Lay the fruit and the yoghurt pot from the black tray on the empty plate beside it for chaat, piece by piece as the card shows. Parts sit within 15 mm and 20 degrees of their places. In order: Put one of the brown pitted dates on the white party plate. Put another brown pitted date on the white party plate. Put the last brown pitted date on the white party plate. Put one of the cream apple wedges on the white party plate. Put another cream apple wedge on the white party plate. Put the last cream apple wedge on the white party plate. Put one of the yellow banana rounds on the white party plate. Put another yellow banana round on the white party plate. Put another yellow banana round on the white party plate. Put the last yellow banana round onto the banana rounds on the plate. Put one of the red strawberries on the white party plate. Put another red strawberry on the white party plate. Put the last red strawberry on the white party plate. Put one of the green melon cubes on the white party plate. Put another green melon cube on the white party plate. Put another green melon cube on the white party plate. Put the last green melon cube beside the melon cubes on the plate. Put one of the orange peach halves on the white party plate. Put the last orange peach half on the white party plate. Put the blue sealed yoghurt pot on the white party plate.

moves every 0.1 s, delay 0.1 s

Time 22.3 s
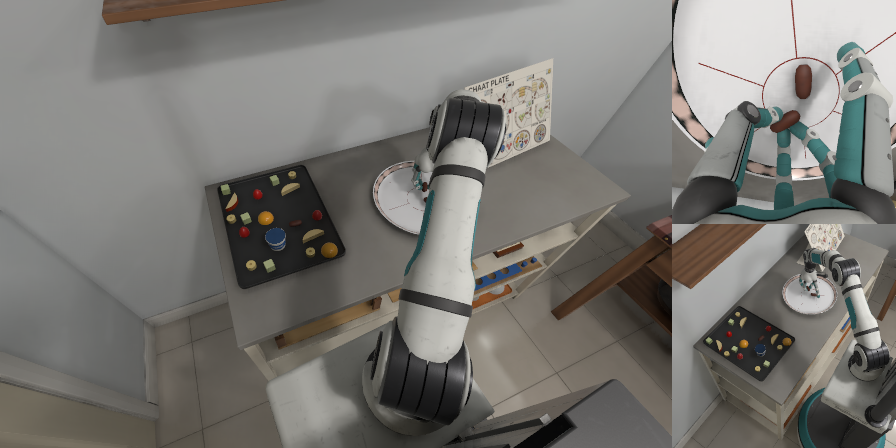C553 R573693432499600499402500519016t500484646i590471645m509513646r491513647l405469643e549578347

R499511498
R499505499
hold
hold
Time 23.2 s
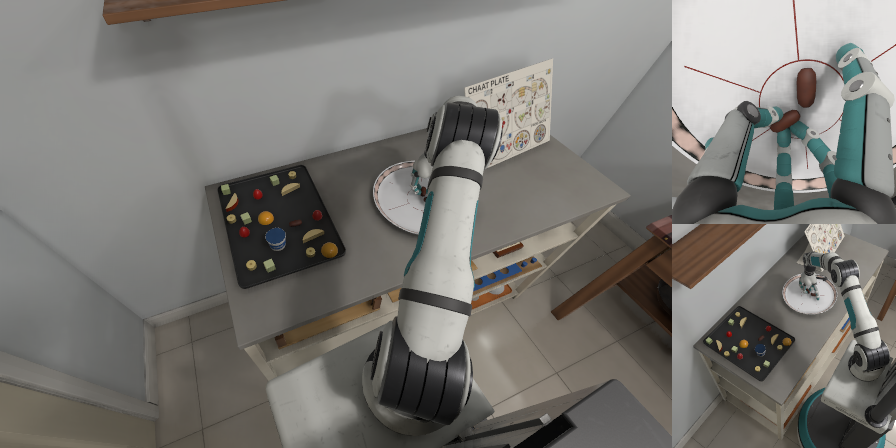C553 R573697432500600500402500519015t500484646i589471645m509513646r491512647l405469643e550581349

Rt500499500m500501500
R499502498r499500500
R499502498t500499500m501501499r499500500
Rt500498500i501500499r498501500l498499499
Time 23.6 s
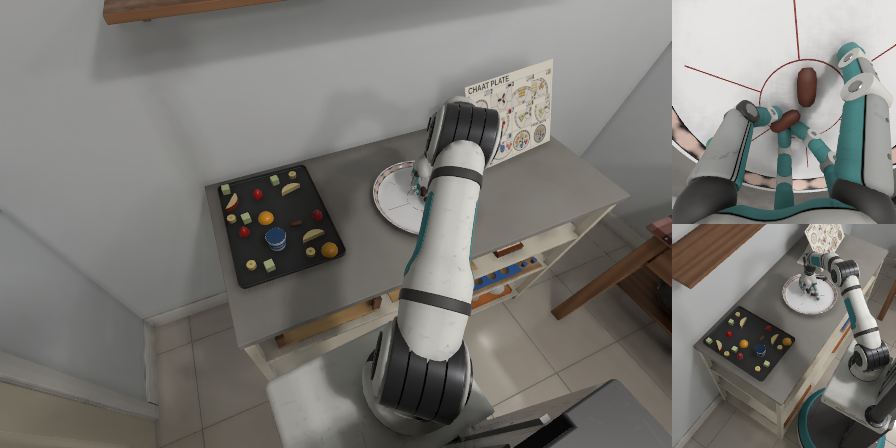C553 R573697433500600500402500519018t500483647i590471645m510514646r491514646l405470644e550581349

Rt500494500i505498497m504504500r495505500l495498497
Rt500492500i513496493m505506500r494507500l490496493
Rt500491501i516495490m504505501r494507501l487496490
Ri515495490m502503501r495506501
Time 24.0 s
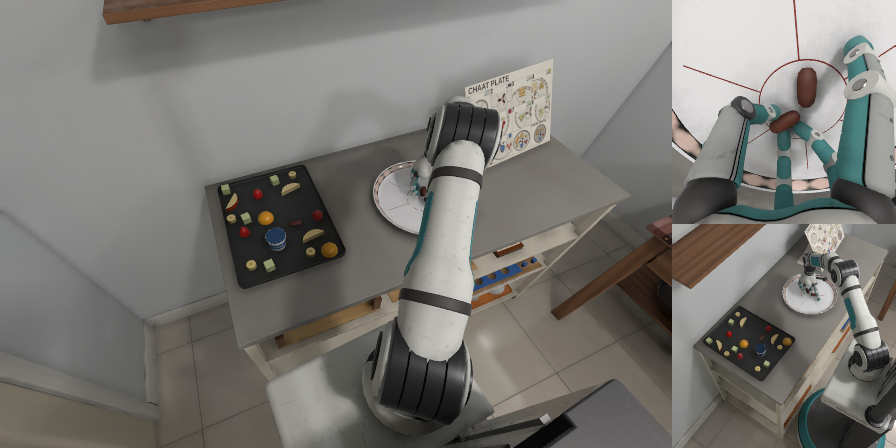C553 R573697432500600500402500519027t500479645i598468640m513518645r487517645l400467640e550581349

R500500498t500491501i510497492m504505501r494508501l495498496
R500498498t500488501i507498494m506508501r492510501l496499497
R500493498t500489501m506508501r493509501l496499497
R499484499t500494501m503504501r496505501l496499496
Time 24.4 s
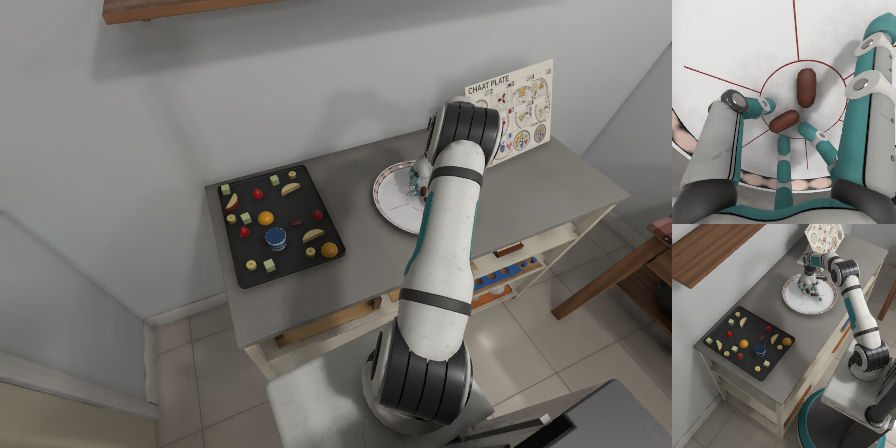C553 R573697432500600499402500519047t500468646i609465633m517524646r481526646l393465634e550581348

R499473499501499500500t500503500m500499500r502498500l496498496
R495468497501501500500t500505500r504496500l496498496
R486468494500506500500t500505500i504499496m499498500
R473474491499510500500
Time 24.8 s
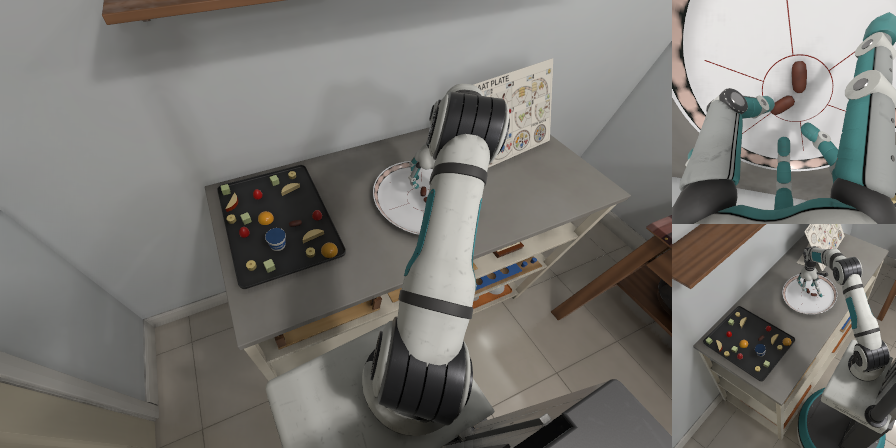C553 R572685431500600501402500520047t500468647i609465633m518525647r481526647l388464630e548575345

R461484487500513500500r501499500
R453492484500515500500
R451496483500516500500
R451498483500516501500
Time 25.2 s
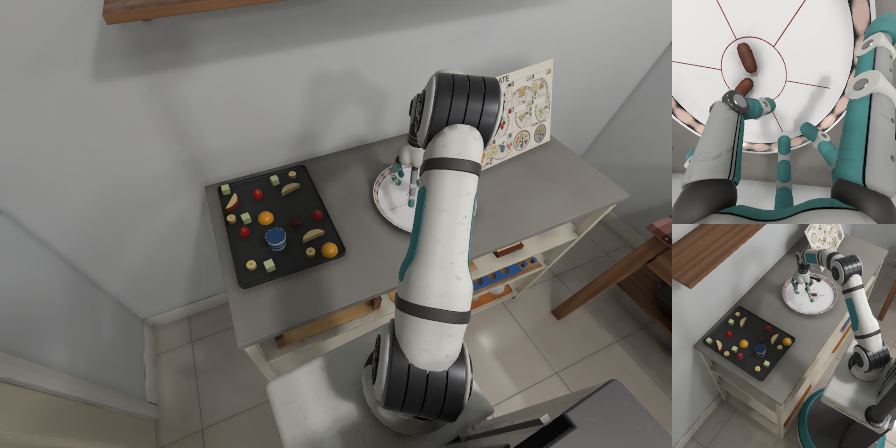C553 R554679426500600500409500541044t500470647i609465632m518524647r482525647l388463630e541565340

R451499483500517501500
R451499484499517500500
R452499484499517500500
R452499484500518501500
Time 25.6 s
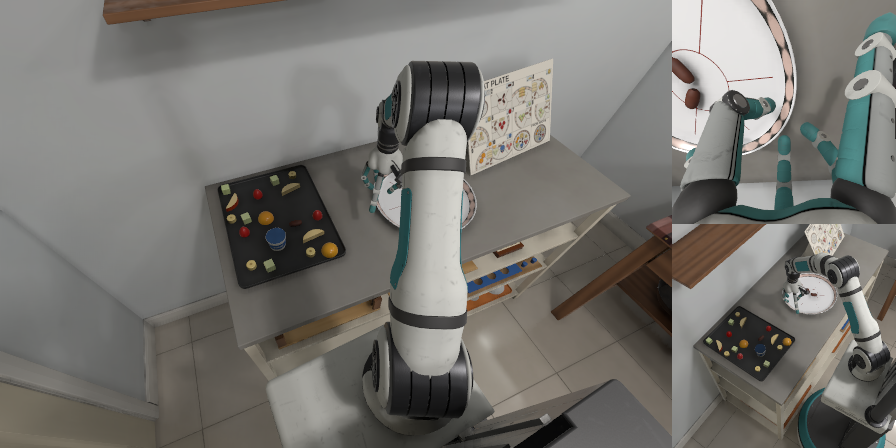C553 R532679419501600500422501563044t500470647i609465632m518524647r482525647l388463630e531558336

R453498484500518501500
R453499483500517501500
R453499484500517501500
R452499484500518500500
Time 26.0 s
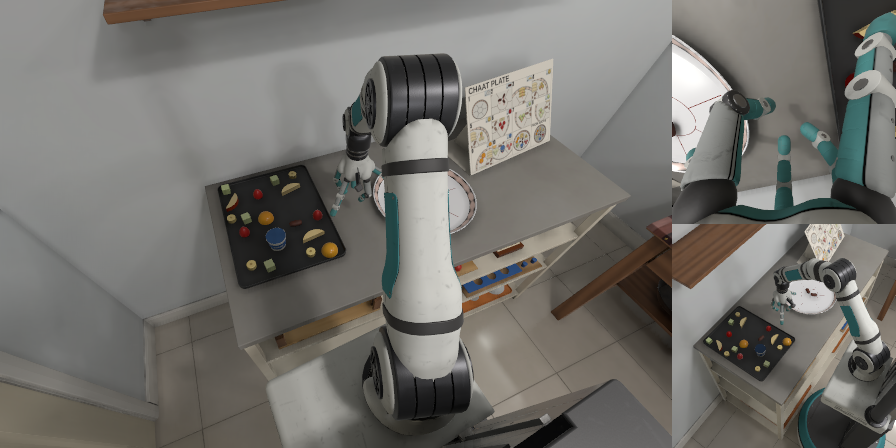C553 R511679412500600500442500582044t500470647i609465632m518524647r482525647l388463630e522555332

R452499484500518500500
R452499483500517501500
R452499484500516501500
R454500485500515501500
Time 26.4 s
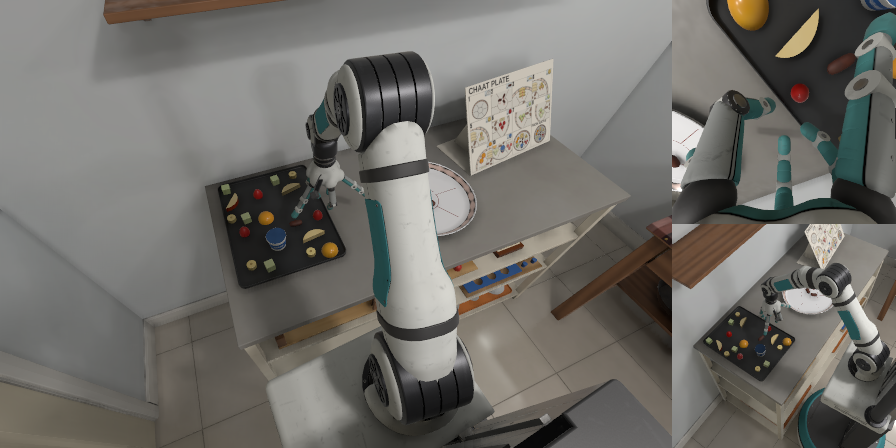C553 R492679406500600500464500593044t500470647i609465632m518524647r482525647l388463630e513553328

R458501486499513501500
R465503488499511501500
R473507490500508501500
R482510493500506500500
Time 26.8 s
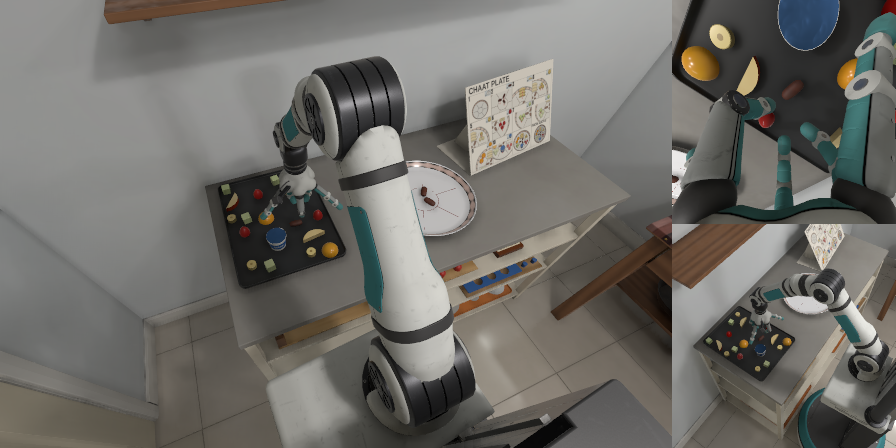C553 R471680399500600500485500599044t500470647i609465632m518524647r482525647l388463630e505554327

R492510496500504500500
R498507498500502501500
hold
R501500500
